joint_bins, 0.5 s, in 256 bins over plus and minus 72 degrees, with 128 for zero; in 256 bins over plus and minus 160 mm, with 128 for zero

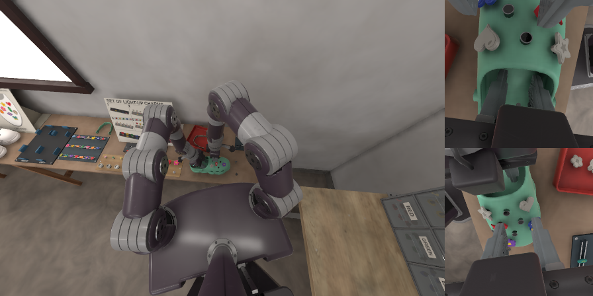R joints -22 33 39 97 5 10 -58, 375 -60 135, 2 2 -100, 96 -27 1, 34. L joints -15 68 9 100 -97 -25 5, 376 7 51, -13 -40 -91, -95 30 0, 30. Torso joints 822. Base. Head -13 61. Camera 7 -15 900, 47 -11 -87, -23 -97 0

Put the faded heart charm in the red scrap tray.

141 144 116 105 155 175 93 91 128 128 128 128 128 128 128 82 128 128 128 128 128 128
